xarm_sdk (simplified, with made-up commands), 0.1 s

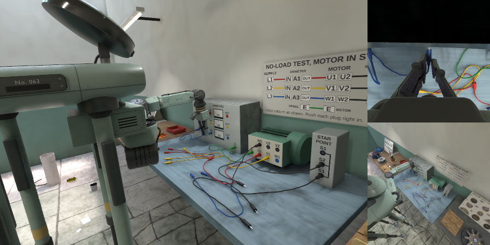R 739 300 89, 17 0 -99, 1 -100 0, 11. Base. Camera 39 -646 437, 49 84 -23, 85 -51 -8
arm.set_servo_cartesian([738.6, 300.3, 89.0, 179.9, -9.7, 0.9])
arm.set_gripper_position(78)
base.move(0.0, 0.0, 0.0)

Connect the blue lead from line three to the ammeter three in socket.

arm.set_servo_cartesian([748.2, 300.8, 89.0, 179.9, -9.8, 0.9])
arm.set_gripper_position(2)
